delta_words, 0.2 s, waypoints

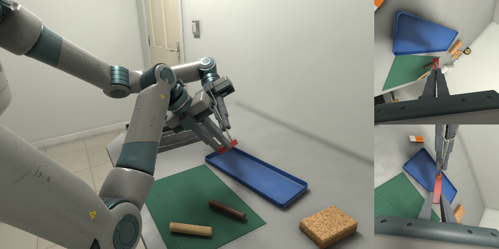R 80 346 606, 61 78 10, 77 -56 -31, 21. L 101 327 696, 15 54 -83, 83 -52 -19, 5. Camera 476, -2 41 91, 100 6 0

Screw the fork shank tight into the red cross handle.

R left 1 up 1 tipleft 1 close 21 L right 1 up 3 near 3 tipaway 15 cw 29 tipright 17 close 4
